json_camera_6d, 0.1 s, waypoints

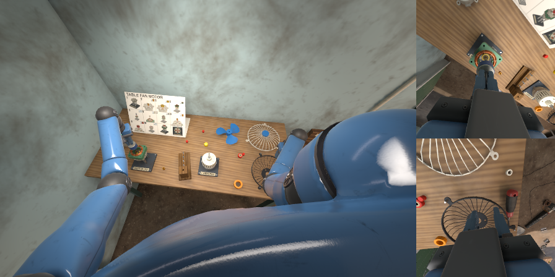R 449 107 937, 0 54 84, 100 6 -4, 36. L -432 19 830, 0 53 85, 93 -31 20, 8. Base. Camera 1757, 0 -54 -84
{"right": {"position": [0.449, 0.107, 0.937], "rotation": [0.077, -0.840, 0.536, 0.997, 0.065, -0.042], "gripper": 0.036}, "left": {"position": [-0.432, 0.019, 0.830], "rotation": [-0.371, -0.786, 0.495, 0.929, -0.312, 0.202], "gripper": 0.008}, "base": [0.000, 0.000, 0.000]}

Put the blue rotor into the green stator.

{"right": {"position": [0.449, 0.108, 0.937], "rotation": [0.073, -0.843, 0.533, 0.997, 0.058, -0.045], "gripper": 0.036}, "left": {"position": [-0.432, 0.024, 0.837], "rotation": [-0.371, -0.785, 0.496, 0.929, -0.316, 0.195], "gripper": 0.000}, "base": [0.000, 0.000, 0.000]}
